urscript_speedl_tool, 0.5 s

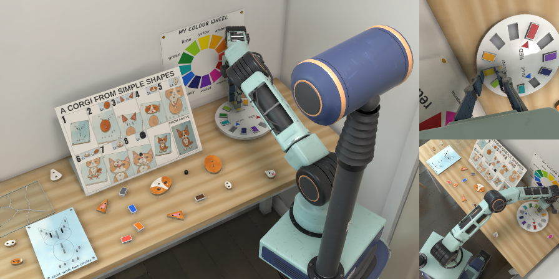R 64 1275 1510, 0 100 1, 42 1 -91, 34. Base. Camera 1314, -2 70 71, 100 2 0

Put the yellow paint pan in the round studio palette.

speedl(in_tool([0.004, 0.002, -0.028, 0.00, 0.00, 0.00]), a=5)
rq_move(186)
set_base([0.000, 0.000, 0.000])
